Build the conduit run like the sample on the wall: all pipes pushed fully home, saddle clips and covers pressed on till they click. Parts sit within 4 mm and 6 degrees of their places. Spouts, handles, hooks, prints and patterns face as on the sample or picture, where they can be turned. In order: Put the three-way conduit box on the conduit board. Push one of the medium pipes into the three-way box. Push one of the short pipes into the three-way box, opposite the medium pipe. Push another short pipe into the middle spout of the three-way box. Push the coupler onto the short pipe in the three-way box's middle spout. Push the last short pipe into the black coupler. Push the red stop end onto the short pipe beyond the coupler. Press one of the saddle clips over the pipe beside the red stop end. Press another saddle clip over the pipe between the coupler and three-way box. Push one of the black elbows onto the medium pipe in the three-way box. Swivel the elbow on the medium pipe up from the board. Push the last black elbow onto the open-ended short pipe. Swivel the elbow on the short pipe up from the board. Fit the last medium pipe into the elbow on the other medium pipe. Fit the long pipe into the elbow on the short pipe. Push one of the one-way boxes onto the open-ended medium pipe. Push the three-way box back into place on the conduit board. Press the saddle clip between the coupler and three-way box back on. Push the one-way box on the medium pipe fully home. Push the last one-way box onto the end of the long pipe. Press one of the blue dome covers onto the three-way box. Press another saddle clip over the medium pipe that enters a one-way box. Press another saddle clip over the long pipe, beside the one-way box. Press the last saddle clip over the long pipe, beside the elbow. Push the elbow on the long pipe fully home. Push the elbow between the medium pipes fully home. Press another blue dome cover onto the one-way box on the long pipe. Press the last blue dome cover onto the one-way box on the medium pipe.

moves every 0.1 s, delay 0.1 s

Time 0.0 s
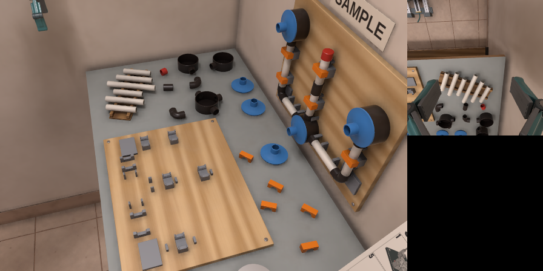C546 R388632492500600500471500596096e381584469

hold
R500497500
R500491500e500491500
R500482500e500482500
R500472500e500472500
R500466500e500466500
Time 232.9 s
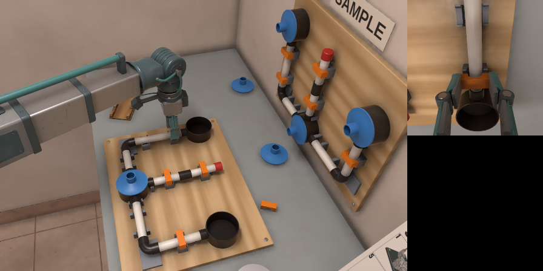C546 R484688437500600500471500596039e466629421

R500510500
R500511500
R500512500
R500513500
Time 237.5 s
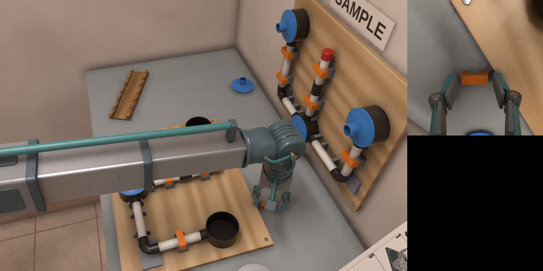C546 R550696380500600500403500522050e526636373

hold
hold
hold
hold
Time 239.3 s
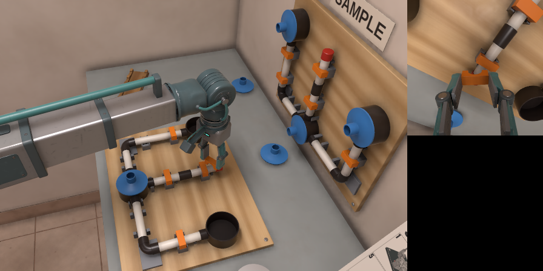C546 R510679404500600500424501565039e488621392

R426501546501526501500
R426501546501526501500
R427502545500526500500
R433505541500524500500
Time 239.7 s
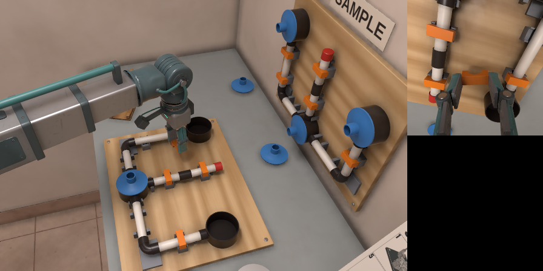C546 R486679418500600500445500584039e466621403

R442508535500521500500
R460512525501515501500
R476513515
R490510507
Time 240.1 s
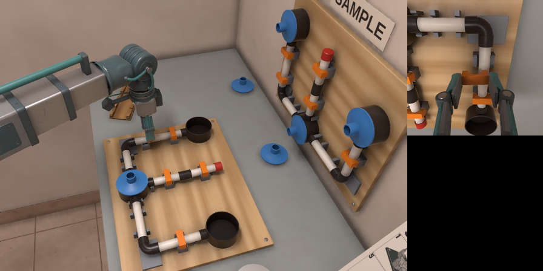C546 R466681429501600499467501594039e448623412

R496506502500501500500
hold
hold
hold
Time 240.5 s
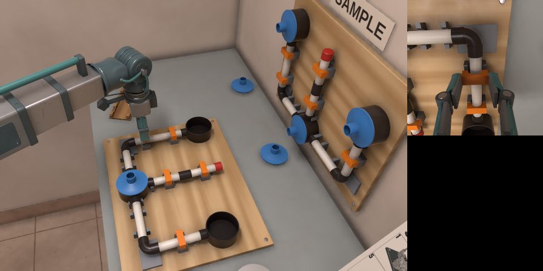C546 R464683431500600500470500595039e446625413

R501501501
R502503501
R502506501
R501508501
R500509500
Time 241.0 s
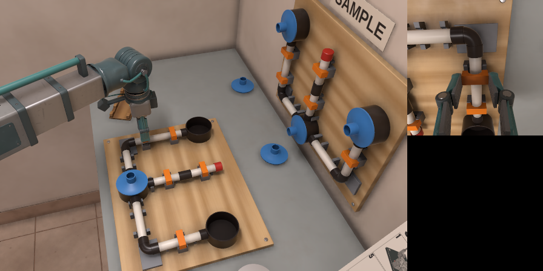C546 R464684431500600500470500595039e446626414

R500509500
R500509500
R500510500
R501511500
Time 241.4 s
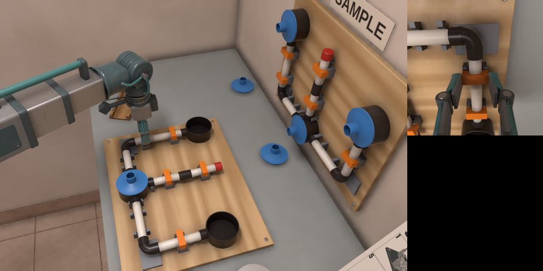C546 R464687431500600500470500595039e447628414

R501512500
R501513500
R501512501500500500500
hold
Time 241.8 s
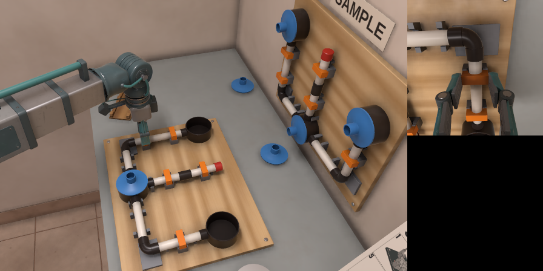C546 R464688431500600500470500595039e447629414

hold
R501506501
R501502501500500500513
R501501501
hold
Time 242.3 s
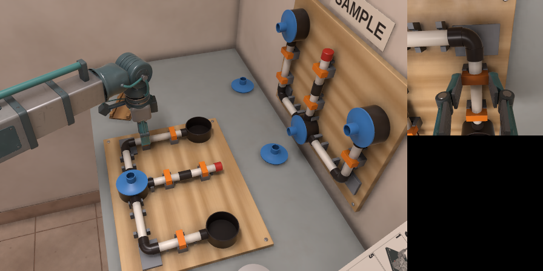C546 R464688431500600500470500595039e446629413

hold
R500499500
hold
R500498500
